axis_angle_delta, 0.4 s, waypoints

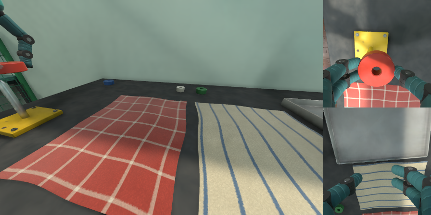R 429 -306 210, 0 0 -100, -100 2 0, 46, tips 0 -33 145, 12 31 147, -12 31 147. L 340 400 137, 0 1 -100, 100 0 0, 49, tips 0 33 145, 12 -33 147, -12 -32 146. Base. Head 14 29. Camera 187 22 162, 85 22 -48, 24 -97 0

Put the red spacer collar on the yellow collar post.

right position: 0.0 0.0 0.0; rotation: -0.99 -0.17 0.01 0.1; gripper: 4.7; thumb: 0.0 0.0 0.0; index: 0.0 0.0 0.0; middle: 0.0 0.1 0.0
left position: -1.8 0.3 0.0; rotation: -0.40 0.90 -0.16 0.3; gripper: 3.4; thumb: 0.0 -1.7 -0.4; index: 0.0 1.4 -0.3; middle: 0.0 1.4 -0.3
base: 0.0 0.0 0.0
